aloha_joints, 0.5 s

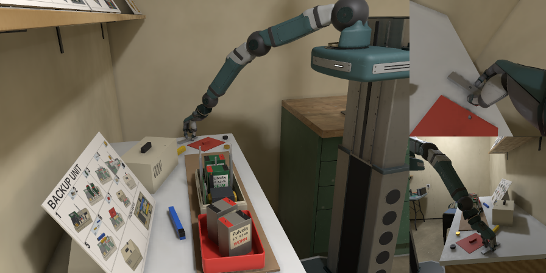R joints 50 100 41 0 14, 525 -523 15, 13 6 -99, 48 -88 1, 17, tips 15 24 124, 15 68 125, 6 43 75. Torso joints 953. Camera 785 1007 587, -20 -92 -35, -97 23 -5
[0.877, 1.746, 0.720, 0.007, 0.243, 0.17, 0.015, 0.024, 0.124, 0.015, 0.068, 0.125, 0.006, 0.043, 0.075, 0.953]

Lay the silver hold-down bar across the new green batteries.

[0.877, 1.741, 0.730, 0.001, 0.243, 0.11, 0.015, 0.029, 0.124, 0.015, 0.065, 0.125, 0.006, 0.043, 0.075, 0.952]
